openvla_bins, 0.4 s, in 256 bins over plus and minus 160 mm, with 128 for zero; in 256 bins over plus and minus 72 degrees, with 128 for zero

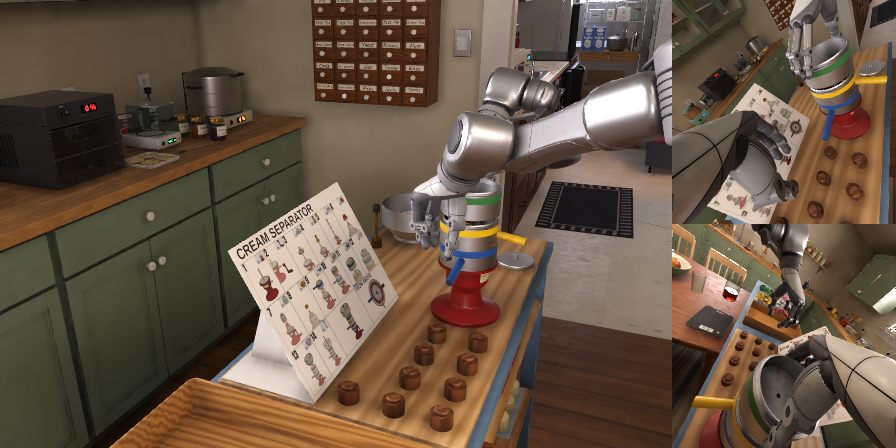R 285 -65 1245, -3 96 28, -71 17 -69, 104, tips 9 -10 133, 25 121 131, 6 120 133, -12 117 128. L 177 37 1045, 2 94 35, 42 31 -85, 39, tips 14 -23 134, 26 -79 136, 7 -79 135, -11 -43 71. Base. Camera 679, -2 -93 -35

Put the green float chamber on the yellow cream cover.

128 134 131 128 128 128 245 128 128 128 128 128 128 128 128 128 128 128 128 128 128 128 128 128 128 96 128 128 128 128 128 128 128 128 128 128 128 128 128 128 128
